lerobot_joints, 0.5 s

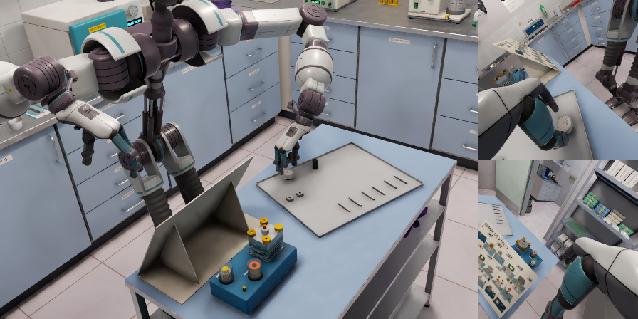R joints 106 106 -65 125 104 -71 1, 447 -499 465, -1 1 -100, 94 35 0, 119, tips 21 -14 152, 30 130 154, 6 130 155. L joints 90 73 -103 126 97 -41 -52, 418 215 63, 0 0 -100, 5 100 0, 33, tips 21 -22 154, 22 -95 154, 9 -54 93. Torso joints 513. Base. Camera 1390 -997 1075, -60 60 -53, 74 67 -8
{"right_j1.pos": 106.1, "right_j2.pos": 105.9, "right_j3.pos": -65.2, "right_j4.pos": 124.9, "right_j5.pos": 103.9, "right_j6.pos": -71.2, "right_j7.pos": 1.1, "right_grip.pos": 100, "right_thumb_x.pos": 21.3, "right_thumb_y.pos": -13.6, "right_thumb_z.pos": 151.9, "right_index_x.pos": 29.9, "right_index_y.pos": 129.6, "right_index_z.pos": 153.6, "right_middle_x.pos": 5.8, "right_middle_y.pos": 130.3, "right_middle_z.pos": 154.5, "left_j1.pos": 89.5, "left_j2.pos": 73.0, "left_j3.pos": -103.4, "left_j4.pos": 126.3, "left_j5.pos": 96.6, "left_j6.pos": -41.2, "left_j7.pos": -52.4, "left_grip.pos": 27, "left_thumb_x.pos": 21.5, "left_thumb_y.pos": -21.5, "left_thumb_z.pos": 153.5, "left_index_x.pos": 21.6, "left_index_y.pos": -94.9, "left_index_z.pos": 154.3, "left_middle_x.pos": 8.8, "left_middle_y.pos": -54.0, "left_middle_z.pos": 93.0, "t1.pos": 512.8, "forward.pos": 0.0, "left.pos": 0.0, "turn_left.pos": 0.0}

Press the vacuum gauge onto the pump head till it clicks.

{"right_j1.pos": 106.1, "right_j2.pos": 105.8, "right_j3.pos": -65.2, "right_j4.pos": 124.9, "right_j5.pos": 103.8, "right_j6.pos": -71.2, "right_j7.pos": 1.1, "right_grip.pos": 100, "right_thumb_x.pos": 21.2, "right_thumb_y.pos": -13.5, "right_thumb_z.pos": 151.9, "right_index_x.pos": 30.0, "right_index_y.pos": 129.5, "right_index_z.pos": 153.6, "right_middle_x.pos": 5.7, "right_middle_y.pos": 130.2, "right_middle_z.pos": 154.5, "left_j1.pos": 88.1, "left_j2.pos": 72.4, "left_j3.pos": -103.7, "left_j4.pos": 125.3, "left_j5.pos": 95.7, "left_j6.pos": -39.9, "left_j7.pos": -52.4, "left_grip.pos": 28, "left_thumb_x.pos": 21.7, "left_thumb_y.pos": -21.7, "left_thumb_z.pos": 153.5, "left_index_x.pos": 21.5, "left_index_y.pos": -94.9, "left_index_z.pos": 154.3, "left_middle_x.pos": 8.0, "left_middle_y.pos": -54.1, "left_middle_z.pos": 92.4, "t1.pos": 512.8, "forward.pos": -0.2, "left.pos": 0.1, "turn_left.pos": 0.0}
